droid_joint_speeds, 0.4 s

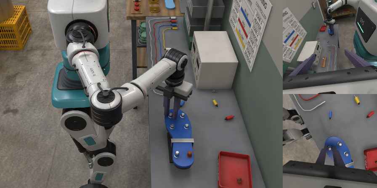R joints 84 77 -85 122 -92 90 -7, 365 -339 94, 0 0 -100, 80 -60 0, 25. L joints 54 64 -3 127 -55 92 -17, 318 175 362, 18 -73 -66, -98 -14 -12, 128. Torso joints 384. Base. Camera 185 -1132 956, 6 73 -69, 100 -8 0

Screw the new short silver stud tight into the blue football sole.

[-0.07, -0.01, 0.08, 0.01, -0.02, 0.02, -2.09, 0.80, 0.00, 0.00, 0.00, 0.00, 0.00, 0.00, 0.00, 0.00, 0.000, 0.000, 0.000, 0.000]
